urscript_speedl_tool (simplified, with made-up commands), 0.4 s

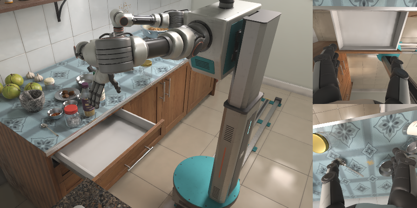R -211 632 1467, 0 100 0, -64 0 -77, 126, tips 0 -75 145, 23 74 147, 0 74 147, -23 74 147. L -220 629 991, 0 100 0, 63 0 77, 126, tips 0 76 145, 23 -74 147, 0 -74 147, -23 -74 147. Base. Camera 1608, 1 56 83, 100 -1 0

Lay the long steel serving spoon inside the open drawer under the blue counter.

right: speedl(in_tool([0.000, 0.000, 0.000, 0.00, 0.00, 0.00]), a=5)
right: rq_move(0)
right: set_thumb([0.000, 0.000, 0.000])
right: set_index([0.000, 0.000, 0.000])
right: set_middle([0.000, 0.000, 0.000])
right: set_ring([0.000, 0.000, 0.000])
left: speedl(in_tool([0.000, 0.000, 0.000, 0.00, 0.00, 0.00]), a=5)
left: rq_move(0)
left: set_thumb([0.000, 0.000, 0.000])
left: set_index([0.000, 0.000, 0.000])
left: set_middle([0.000, 0.000, 0.000])
left: set_ring([0.000, 0.000, 0.000])
set_base([0.010, -0.148, -0.496])
